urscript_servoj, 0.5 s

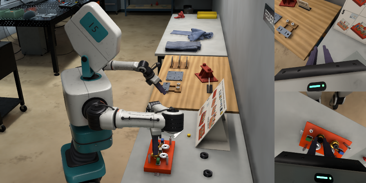R joints 93 32 -109 120 -97 73 -79, 352 -106 73, 0 0 -100, 23 97 0, 25. L joints 68 64 -70 102 -126 70 52, 593 379 163, 56 11 -82, 20 -98 1, 25. Torso joints 409. Base. Camera -121 -1372 1059, 26 87 -43, 95 -31 -3
servoj([1.6187, 0.5650, -1.9079, 2.0857, -1.6894, 1.2824, -1.3821]) # right
rq_move(206) # right
servoj([1.1949, 1.1161, -1.2154, 1.7810, -2.1939, 1.2148, 0.9119]) # left
rq_move(206) # left
set_torso([0.409])
set_base([0.000, 0.000, 0.0000])

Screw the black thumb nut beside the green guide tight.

servoj([1.5761, 0.5794, -1.8504, 2.0859, -1.7031, 1.3293, -0.3192]) # right
rq_move(255) # right
servoj([1.1982, 1.1167, -1.2139, 1.7818, -2.1909, 1.2180, 0.9102]) # left
set_torso([0.407])
set_base([0.000, 0.000, 0.0001])
